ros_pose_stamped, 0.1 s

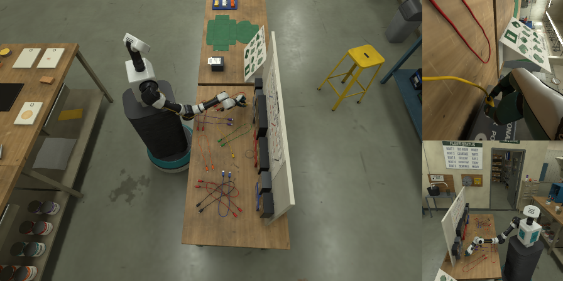R 700 -213 62, 71 -26 -65, 34 94 0, 4, tips 16 32 123, 16 58 125, 7 45 62, -10 43 55, -22 42 51. Base. Camera 172 -1221 1562, 10 46 -88, 95 -30 -5
pose: {position: {x: 0.7005, y: -0.2132, z: 0.0616}, orientation: {x: 0.158, y: 0.894, z: -0.074, w: 0.413}}
gripper: {position: 0.0043}
thumb: {thumb_x: 0.0156, thumb_y: 0.0323, thumb_z: 0.1235}
index: {index_x: 0.0157, index_y: 0.0581, index_z: 0.1253}
middle: {middle_x: 0.0067, middle_y: 0.0450, middle_z: 0.0622}
ring: {ring_x: -0.0100, ring_y: 0.0434, ring_z: 0.0554}
little: {little_x: -0.0220, little_y: 0.0416, little_z: 0.0506}
base: {forward: 0.0000, left: 0.0000, turn_left: 0.000}

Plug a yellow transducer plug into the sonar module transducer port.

pose: {position: {x: 0.7071, y: -0.2159, z: 0.0566}, orientation: {x: 0.158, y: 0.894, z: -0.074, w: 0.413}}
gripper: {position: 0.0000}
thumb: {thumb_x: 0.0186, thumb_y: 0.0578, thumb_z: 0.1135}
index: {index_x: 0.0207, index_y: 0.0336, index_z: 0.1139}
middle: {middle_x: 0.0065, middle_y: 0.0453, middle_z: 0.0624}
ring: {ring_x: -0.0101, ring_y: 0.0429, ring_z: 0.0552}
little: {little_x: -0.0218, little_y: 0.0417, little_z: 0.0512}
base: {forward: 0.0001, left: 0.0000, turn_left: 0.000}
